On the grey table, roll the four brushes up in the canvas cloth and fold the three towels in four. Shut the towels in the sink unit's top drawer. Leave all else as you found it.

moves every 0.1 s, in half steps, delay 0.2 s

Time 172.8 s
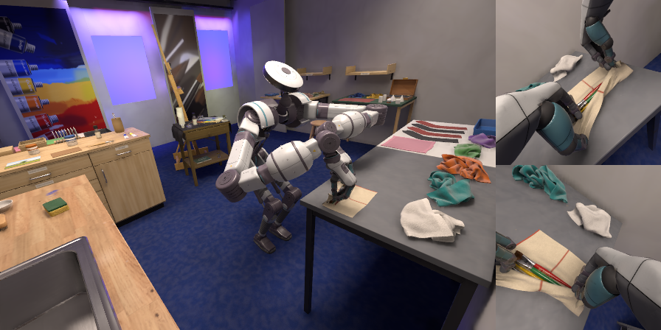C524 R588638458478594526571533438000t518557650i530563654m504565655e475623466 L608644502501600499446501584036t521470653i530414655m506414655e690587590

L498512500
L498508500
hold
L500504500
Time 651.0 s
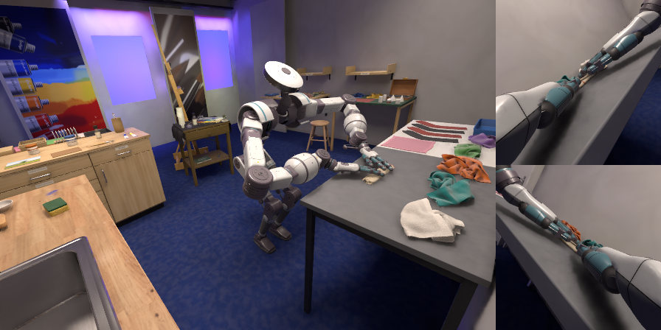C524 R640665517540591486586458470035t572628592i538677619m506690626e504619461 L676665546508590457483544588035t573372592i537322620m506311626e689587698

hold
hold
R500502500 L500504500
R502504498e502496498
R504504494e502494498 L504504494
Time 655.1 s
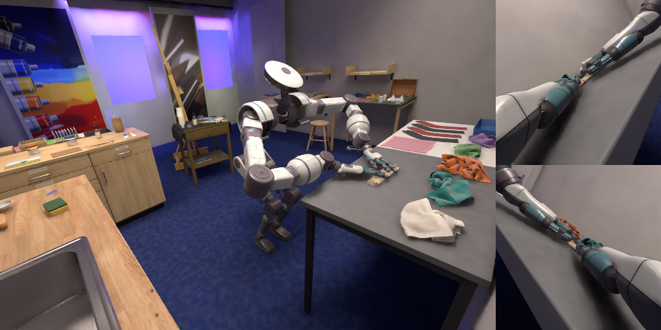C524 R644666512540591486586458470035t572628592i538678619m506690626e505618460 L680666541508590457483544588035t573372591i538322618m506311626e691588693

R513502485e504492496 L513502485i499501502
R513502485 L513502485i499502502
R513500487 L511502487
R511502487 L511502487i500502502
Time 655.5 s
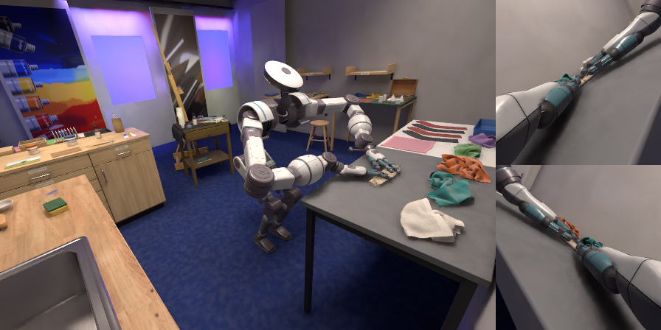C524 R647667509540591486586458470035t572628592i538678619m506690626e506617460 L682666538508590457483544588035t573372591i538321618m506311626e693588691

R509502489 L511502489
R505502492 Li501500500
R502500498 L500500498i500499499
Li500499499
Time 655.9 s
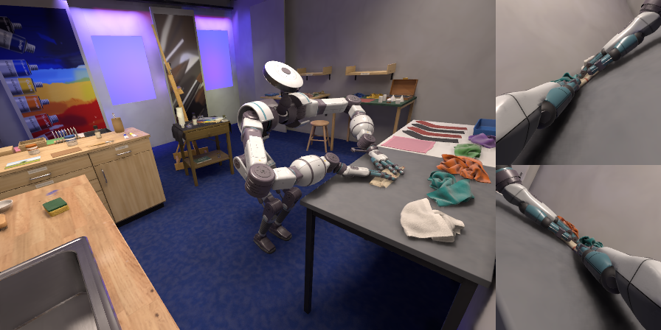C524 R649667506540591486586458470035t572628592i538678619m506690626e507616460 L685667535508590457483544588034t573372591i537324620m506311626e694588688

hold
hold
R500494500 L500492500
R500484500 L500482500
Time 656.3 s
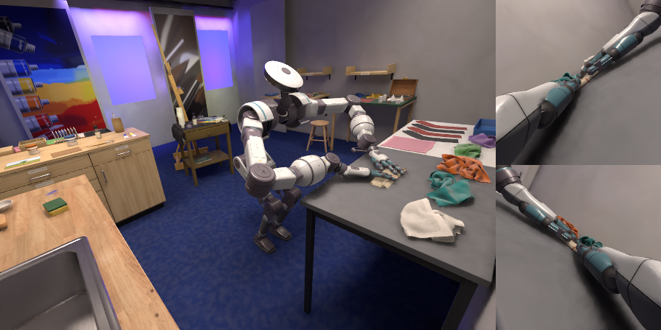C524 R649667506540591486586458470035t572628592i538678619m506690626e507616460 L684666535508590457483544588035t573372591i538323619m506311626e694588688

R500474500 L500476502
R498474500e502480494 L500476502e500482504
R491482507e498486496 L493484510
R482494521e494496498 L483492519
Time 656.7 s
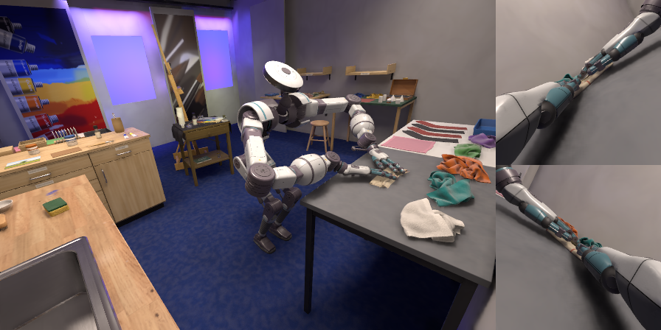C524 R649664506540591486586458470035t572628592i538678619m506690626e507615460 L685663535508590457483544588035t573372591i538323619m506311626e694587689

R476500530 L474502528
R474502532 L474502532
R480506523 L482508523
R491514509 L491514509
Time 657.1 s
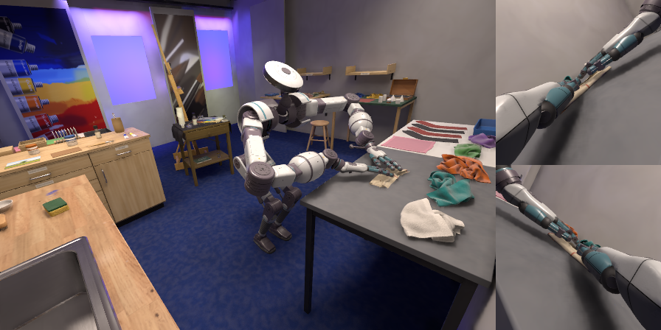C524 R646662510540591486586458470035t572628592i538678619m506690626e506614459 L681662539508590457483544588035t573372591i538323619m506311626e692585692

R500522502 L498522500
R502524500 L502522498
R504516496 L504516496
R509506491e502496498 L509506491
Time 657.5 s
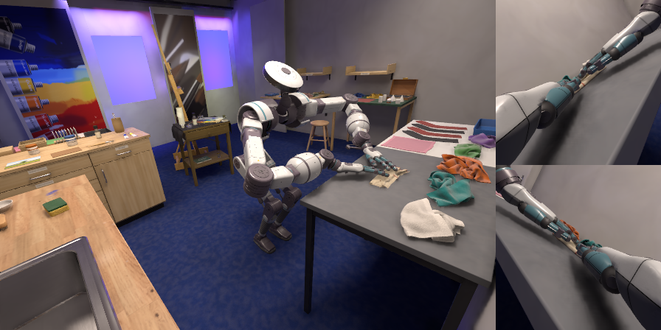C524 R644664513540591486586458470035t572628592i538678619m506690626e505617460 L679664542508590457483544588035t573372591i538323619m506311626e691587694

R511502487e504490496 L511502487
R513502485 L511502485
R511502485 L511502485
R511500485 L513500485
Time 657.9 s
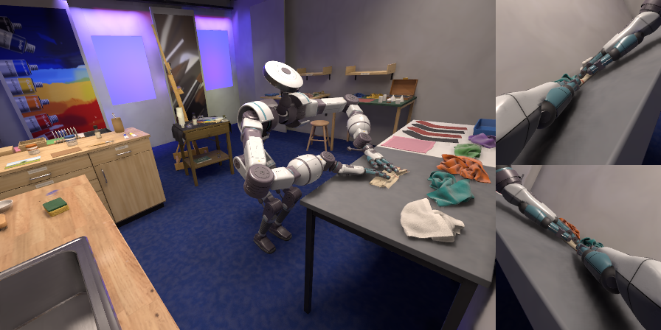C524 R645666511540591486586458470035t572628592i538678619m506690626e505617460 L680666540508590457483544588035t573372591i538323619m506311626e692587692

R511500487 L513500487
R513502487 L513500487i500501501
R513502487 L513502487
R513502485 L511502485500500500500
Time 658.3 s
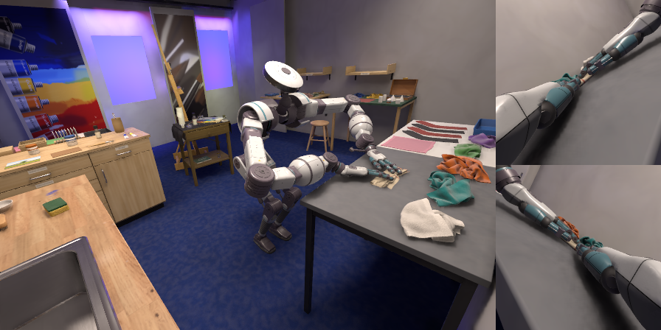C524 R648667508540591486586458470035t572628592i538678619m506690626e506616460 L683666537508590457483544588035t573372591i538322619m506311626e693588689

R511500485 L511502485i500502502
R511500487e504492498 L511502487
R509500491e504492498 L509502491
Re502496498 Li500501502
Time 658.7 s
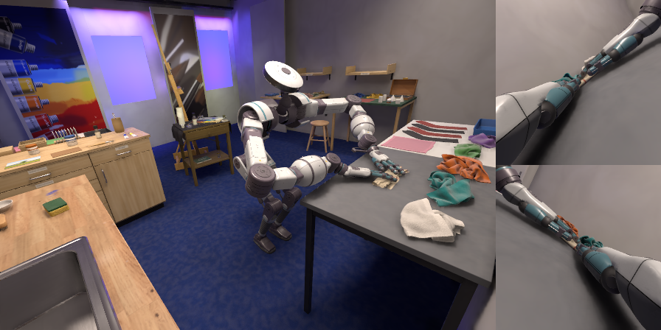C524 R650667505540591486586458470035t572628592i538678619m506690626e507616460 L685666534508590456483544588035t573372591i538322619m506311626e694588687

hold
hold
Li499502502
hold
